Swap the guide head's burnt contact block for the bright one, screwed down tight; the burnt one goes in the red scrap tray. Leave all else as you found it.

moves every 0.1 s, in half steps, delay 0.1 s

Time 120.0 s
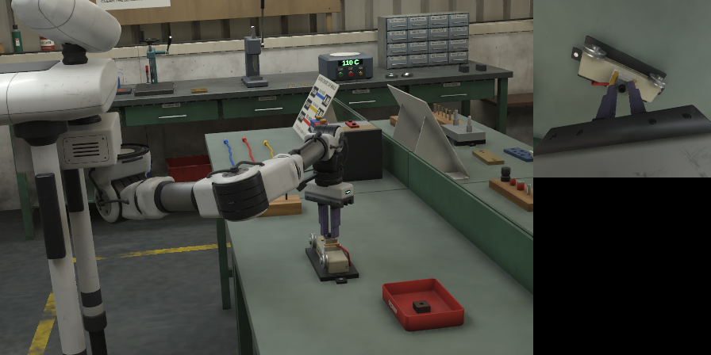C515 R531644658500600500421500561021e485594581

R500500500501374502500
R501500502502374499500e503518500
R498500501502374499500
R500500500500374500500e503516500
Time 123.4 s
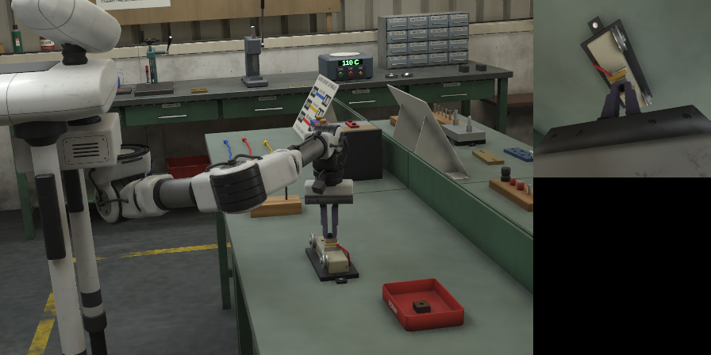C515 R531644658500600500402500521011e484590581

R500502500499626498500
R500502500497626500500e494468505
R500502500498626501500
R500502500500626500500e492468506
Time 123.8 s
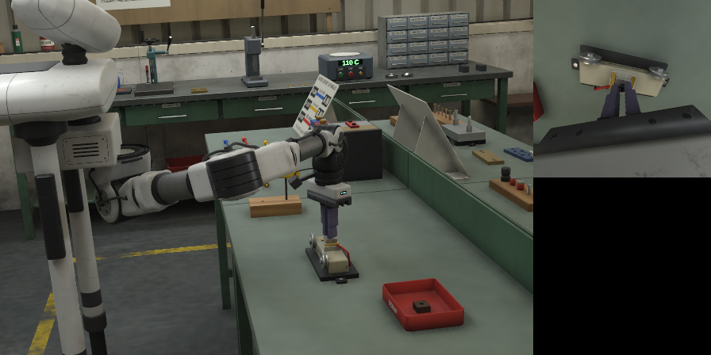C515 R531644658500600500454500589011e483584582

R500502500500626500500e498494501
R500502500499626498500
R500502500500626500500e501502502
R500502500500626500500e502506499
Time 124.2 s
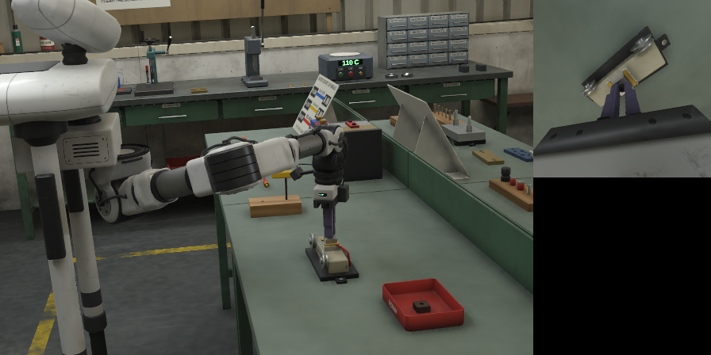C515 R531644658500600500529500596011e482581582

R500502500500626500500
R500502500498626501500e501500502
R500502500498626501500e501502502
R500502500497618500500
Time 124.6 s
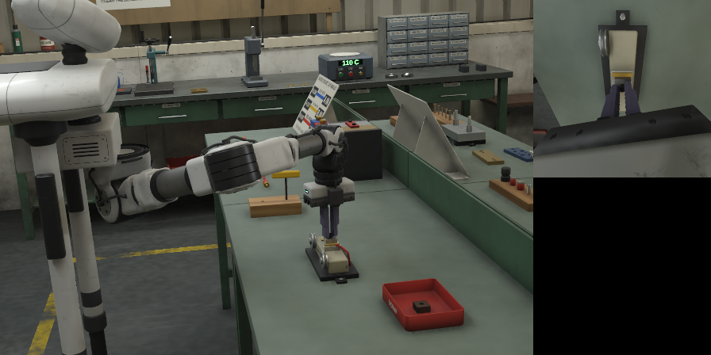C515 R531644658500600500593500538011e482581582

R500502500499576498500
R500502500500530500500
R500502500500506500500
hold
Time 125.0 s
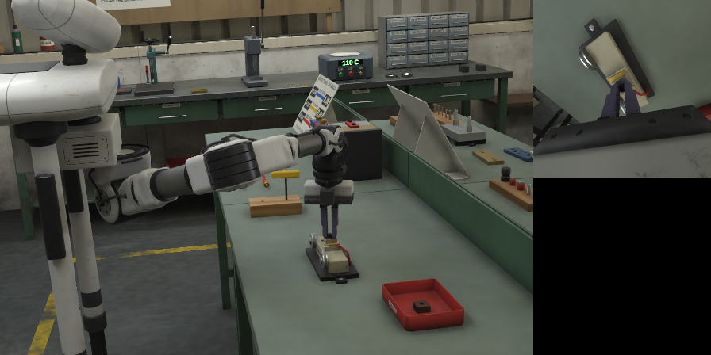C515 R531644658500600500598500483011e482580583

hold
R500502500500498500514
R500502500500498500513
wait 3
R500500500
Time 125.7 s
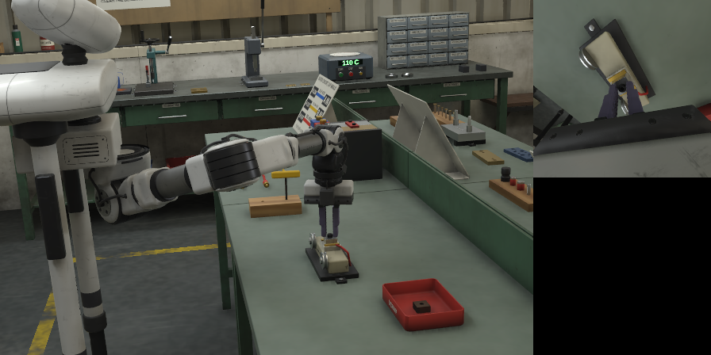C515 R531645658500600500598500482023e482580583

hold
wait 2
R500484500
R500470506500498500500
R495462525500488500500
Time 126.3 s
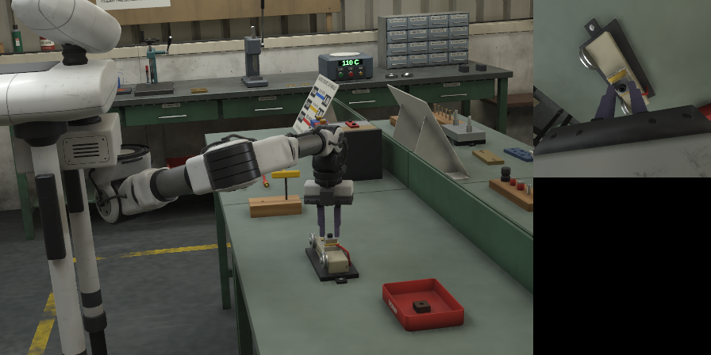C515 R531644658500600500598500482024e481580583

R489466546500474500505
R484470565500446500500e526492541
R484474577500420500504e534502547
R482478578500402500500e538510552
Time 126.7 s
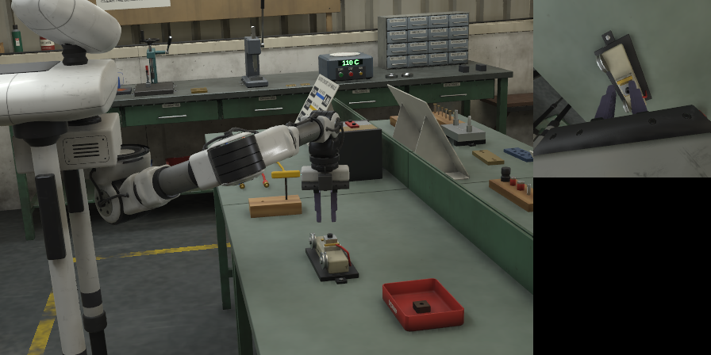C515 R529637666500600500600500502024e484577588

R484482574501394502500e537520547
R484484571501388502500e535520551
R484484571500388500500e535520554
R482488572500388500500e533520558
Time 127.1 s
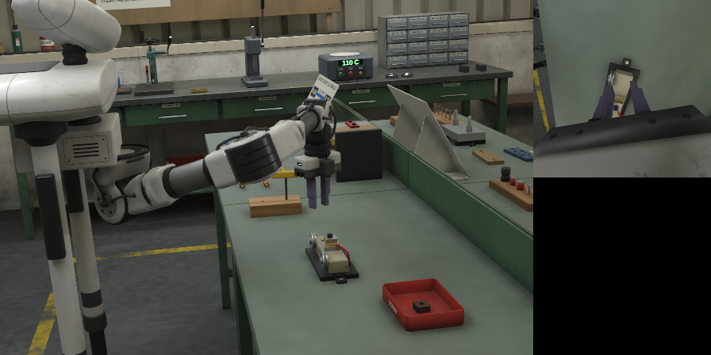C515 R525632682500600500573500568029e492580598

R482488572500388500504e532522559
R484488571501388502500e527518561
R484488571501388502506e524516563
R484490571500390500500e521514566
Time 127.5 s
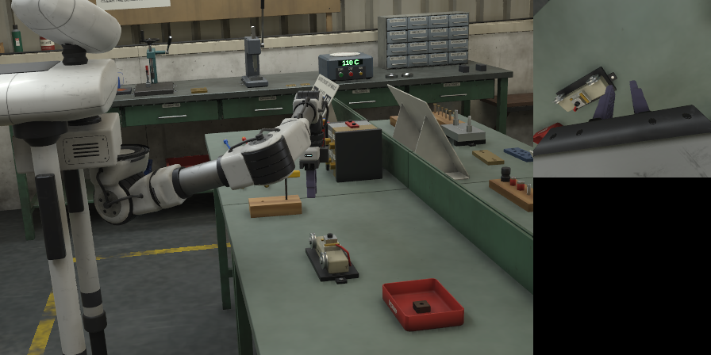C515 R522630696500600500503500600029e498584610

R482490572500390500500e520516567
R482490572501388502500e517514570
R482490572501388502503e513512568
R482492572500388500500e506494569
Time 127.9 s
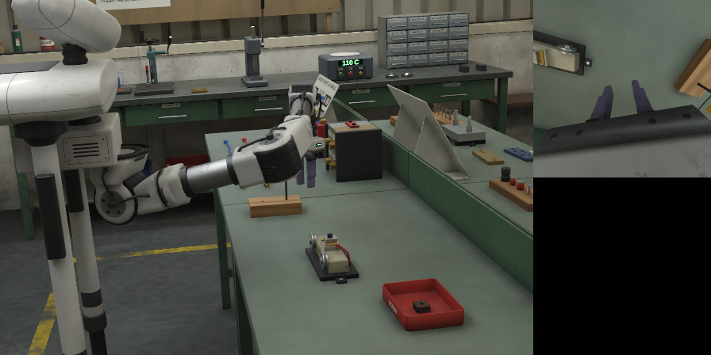C515 R519627711500600500432500573034e503587624

R482492572502388499500e500482568
R482492572503388500500e499490567
R484492571501388502503e500504571
R484494571500388500500e498510575
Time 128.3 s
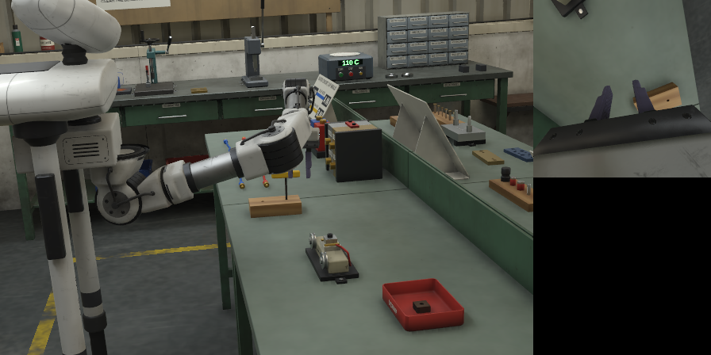C515 R515626726500600500400500503037e503586638

R482494572500388500500e494508573
R482494572501388502500e490506572
R484494574503388500503
R482496575502390499500
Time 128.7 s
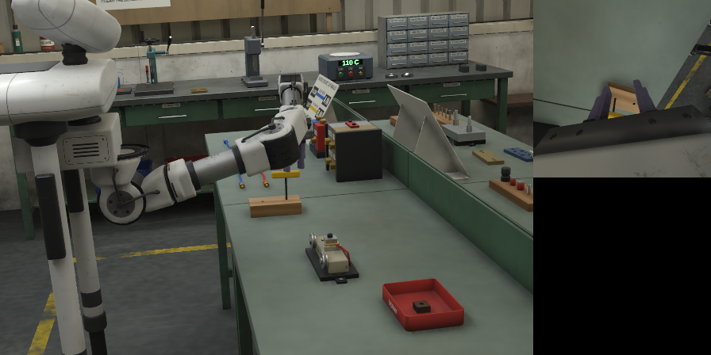C515 R512624741499600499428499431040e502587654

R481496576500394500500e478504579
R482498578500412500500e472498579
R482500575502434499500e470498573
R486504561502462499500
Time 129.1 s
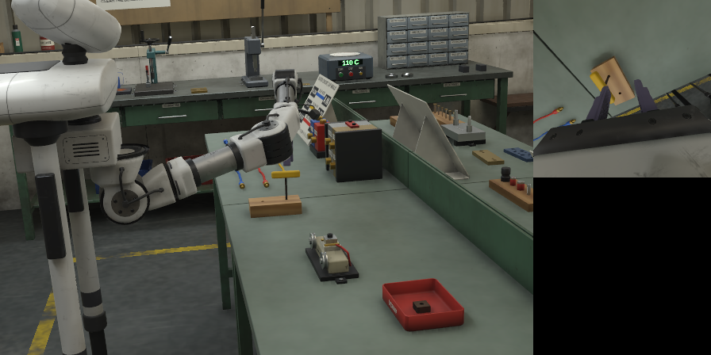C515 R508623756500600499491499400043e498589670

R491506542502482499504
R495506519
hold
hold
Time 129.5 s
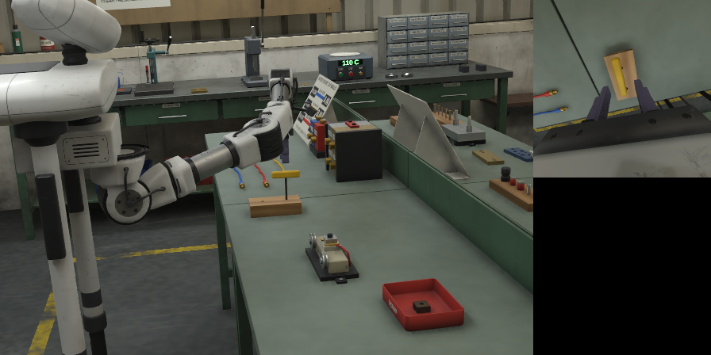C515 R506624765500600500510500400043e494589679

R500500500500500500497
hold
hold
R500500500500502500507
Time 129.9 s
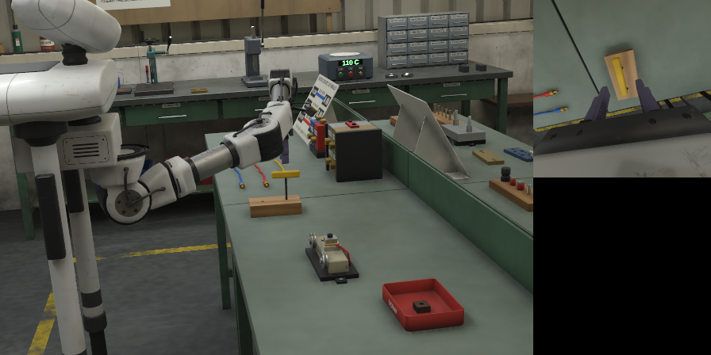C515 R506624766500600500510500400047e494589679

hold
hold
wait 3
R501516502500500500493
R501536502500500500490
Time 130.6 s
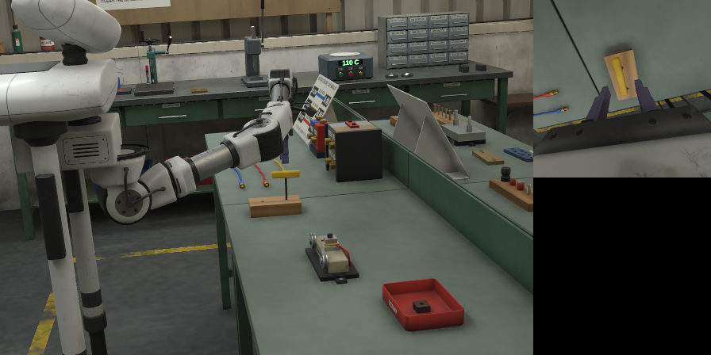C515 R506625766500600500509500400044e494589679

R502560499
R499574498e512532487
R500576500
R500566500
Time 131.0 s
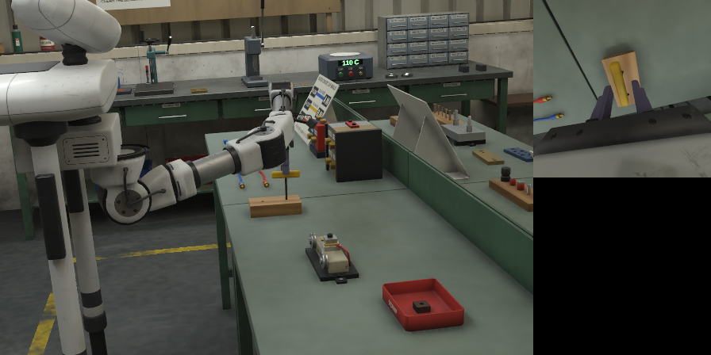C515 R506635766500600500509500400034e496595678

R500544500
R500526500
R500510500
hold
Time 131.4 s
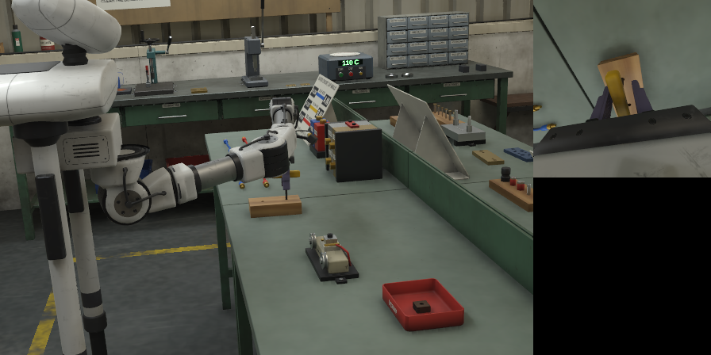C515 R506645766500600500509500400034e497600677

hold
R500500500500500500466
hold
hold
hold
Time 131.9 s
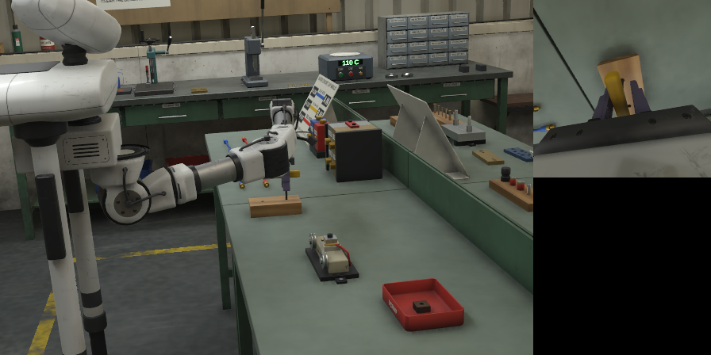C515 R506646766500600500509500400022e497600677

hold
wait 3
R500482500
R500462500
R500444500
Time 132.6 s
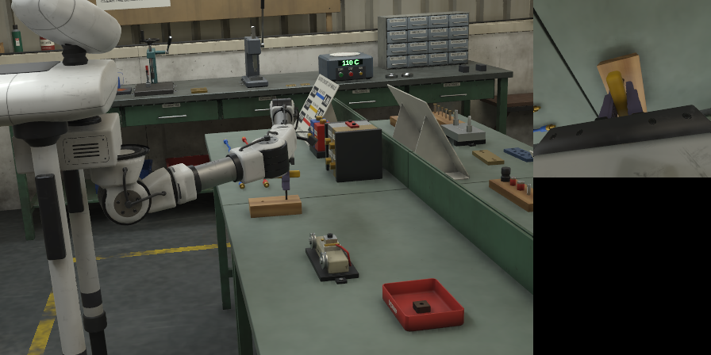C515 R506645766500600500509500400015e497600677

R500440497e494468502
R503446482e501468486
R509458461500498500500e512474464
R516466429
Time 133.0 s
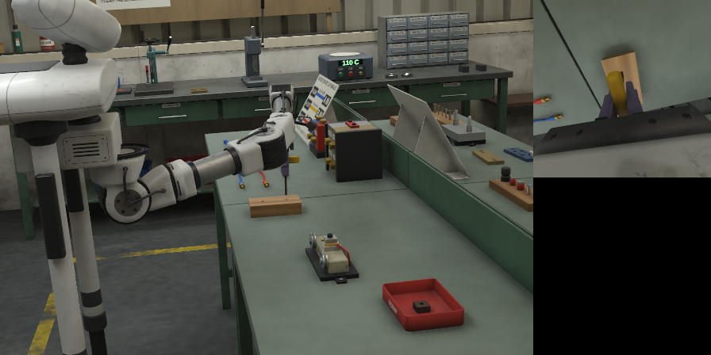C515 R506635765500600500509500400015e496594676

R521468404501496502500e531474403
R525474384500494503500e530470386
R527480377498492501500e522472377
R528484375498492501500
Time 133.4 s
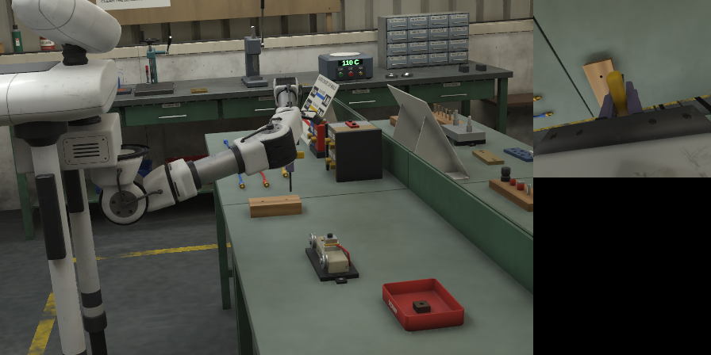C515 R509628750501600501511501401015e501589658

R528486375498492501500e509494380
R526488373498492501500e495476376
R526488373498492501500e486474378
R526490373498492501500e482490382
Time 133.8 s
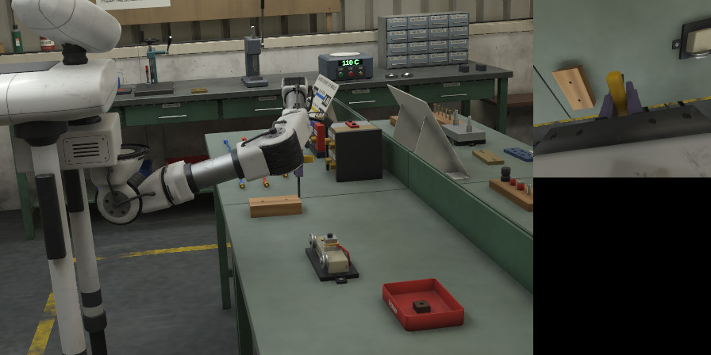C515 R515624721500600500518500402015e503586634

R528492375500492503500e480506389
R528496375501492502500e474510391
R528496375500492500500e459486393
R525496374500492500500e452484397
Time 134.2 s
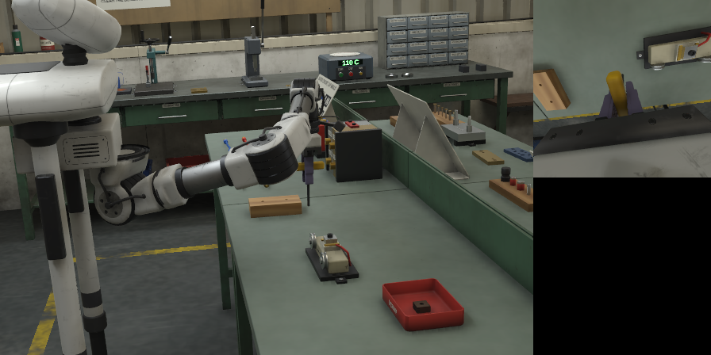C515 R521623696500600500523500403015e499585610

R525498377498494501500e451496405
R524502386500494500500e457514418
R523506400e462516433
R516508426e470510452
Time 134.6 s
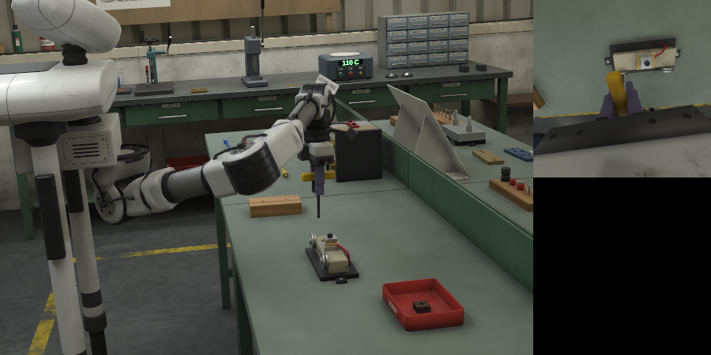C515 R526623671500600500528500404015e489584590

R511510454e478496471
R505508481e487490488
Re495492497
R499500498
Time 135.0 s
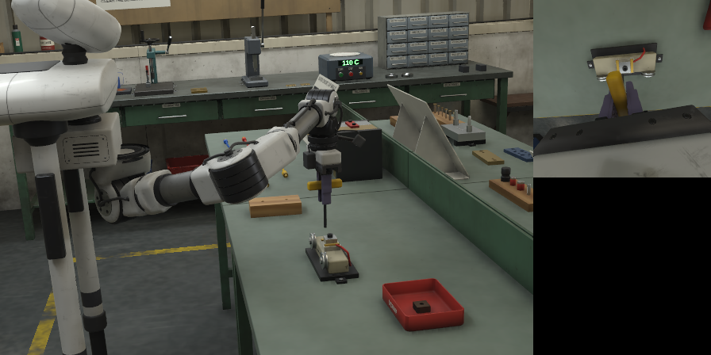C515 R528624660500600500528500404015e484585583

hold
hold
hold
hold
R504500499500512500500
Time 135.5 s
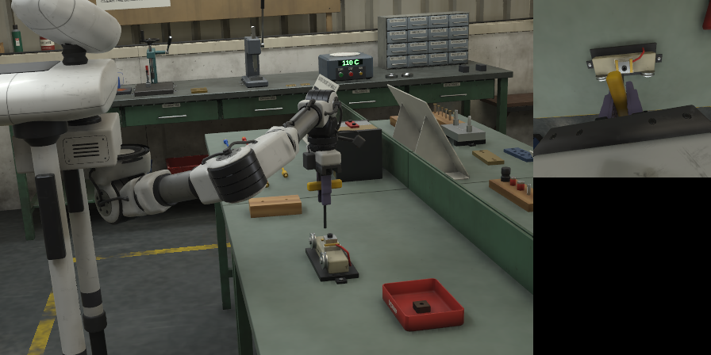C515 R528624660500600500528500404015e484585583

R507502496500526500500
R510504494500536500500
R509506495500538500500e496488501
R507506496500540500500
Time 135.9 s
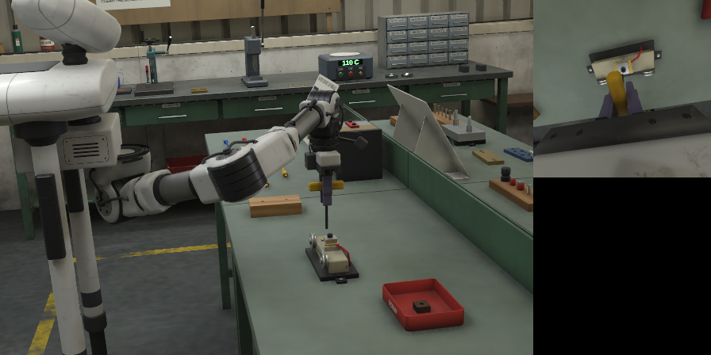C515 R529625659500600500517500401015e484584583

R506508498500538500500
R505508496500528500500
R503512497500518500500
R500512500
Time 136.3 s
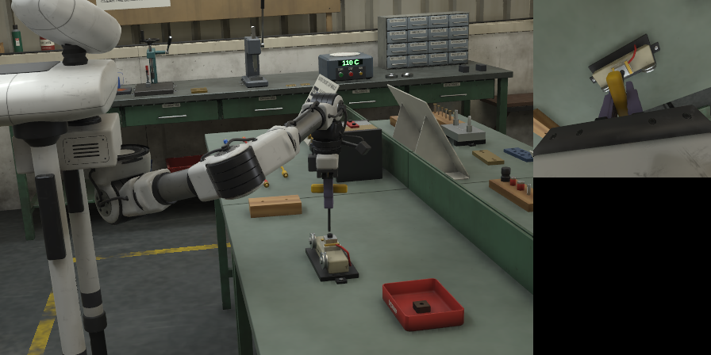C515 R531626658500600500489500401015e483583583

R500512500
R500506500
R499504498498500501500
hold
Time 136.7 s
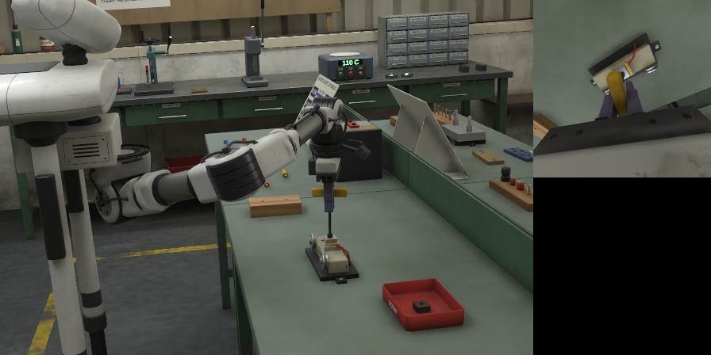C515 R531629658500600501485501401015e483584582

hold
R499500498498524501500e497486503
R499500498498550501500
R499498498498580501500e491472502
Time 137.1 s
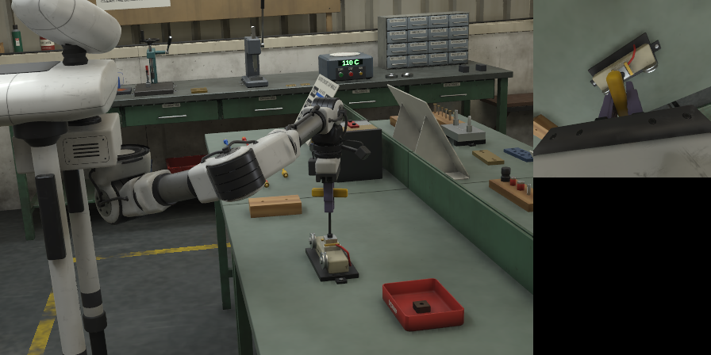C515 R531629658500600500480500402015e483583582

R499498498498600501500
R499498498497612500500
R499498498497614500500e497490503
R499498498498612501500
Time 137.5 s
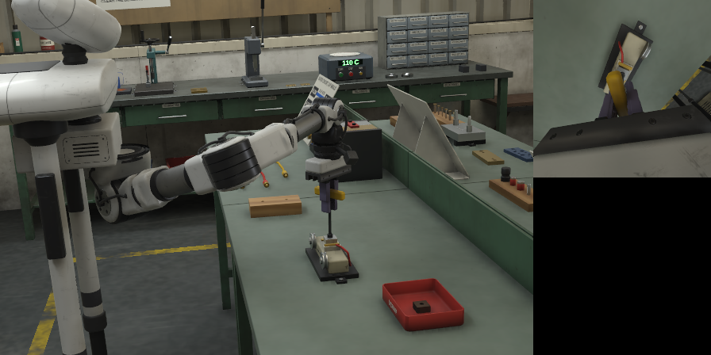C515 R531629658500600500425500434015e481578583

R500498497498612501500e500500500
R499498498498614501500
R499498498497614500500e498494501
R499498498497612500500e503504500
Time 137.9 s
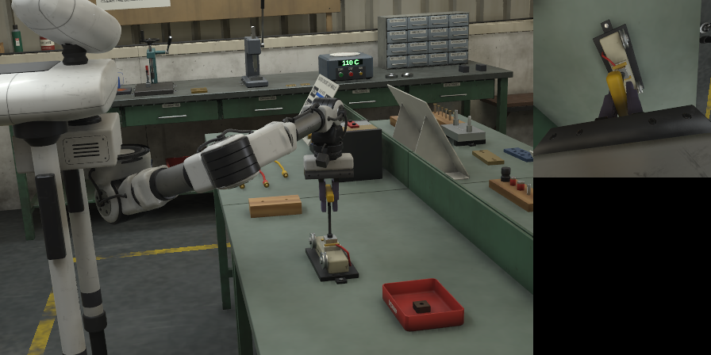C515 R531629658500600500400500498015e481578583

R499498498498612501500
R499498498498614501500e503506500
R499498498498612501500
R499498498497600500500
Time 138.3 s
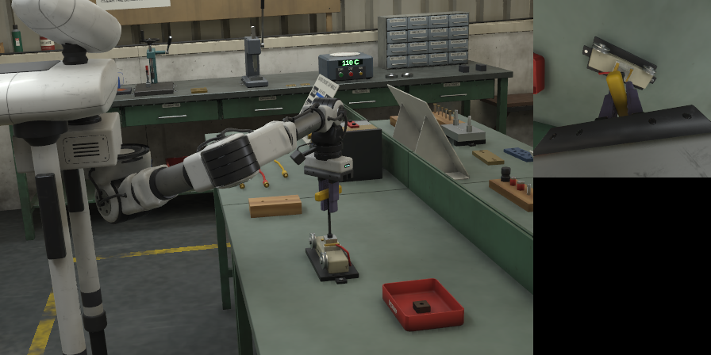C515 R531629658500600501436500577015e481578583

R499498498498586501500e498494501
R499498498498572501500e504510499
R499498498498564501500
R499498498497556500500
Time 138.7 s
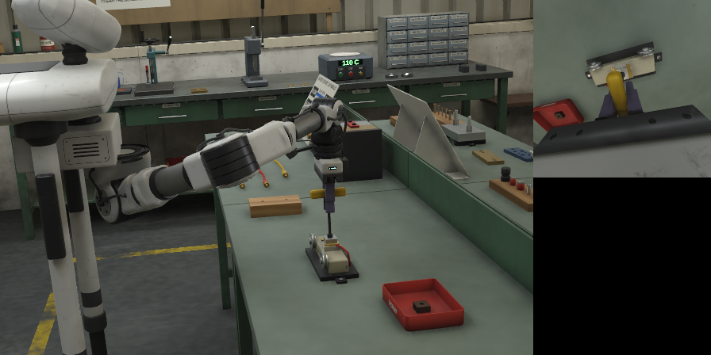C515 R531629658500600501493500600015e481578583

R499498498499550498500
R499500498500542500500e500502500
R499500498500536500500e507518499
R500500500498528501500
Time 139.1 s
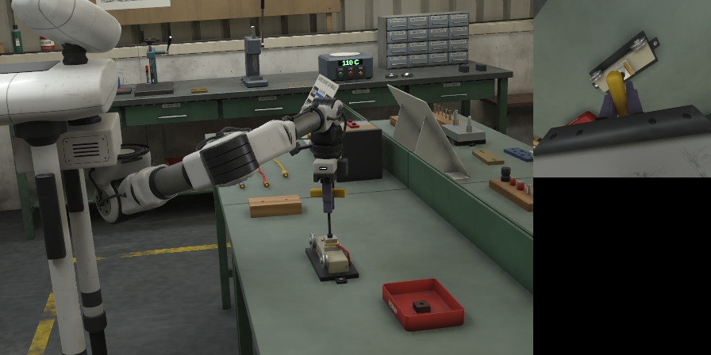C515 R531629658500600500527500596015e481577583

R499500498500518500500
R499500498500512500500
R499500498500512500500
R499500498500512500500
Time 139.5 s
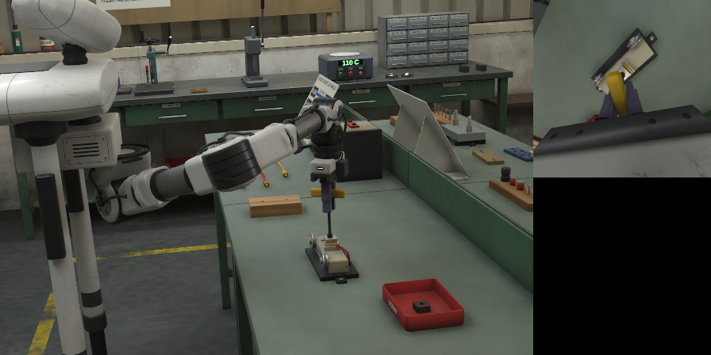C515 R531629658500600500539500592015e481579583

R499500498500512500500
hold
hold
R499498498499490498500
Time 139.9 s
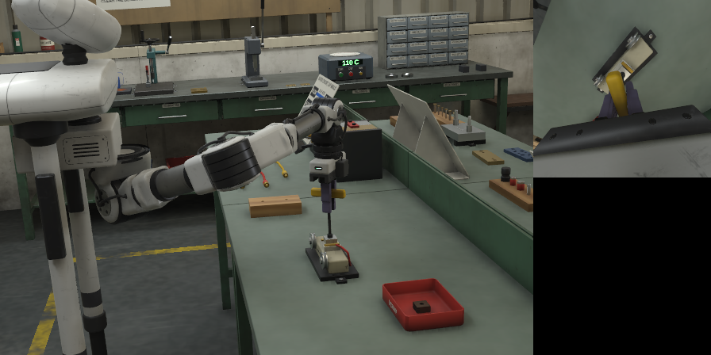C515 R531629658500600501544499590015e481579583

R500496500499476498500
R500486506498478501500
R496474517498488501500
R489474543500494500500
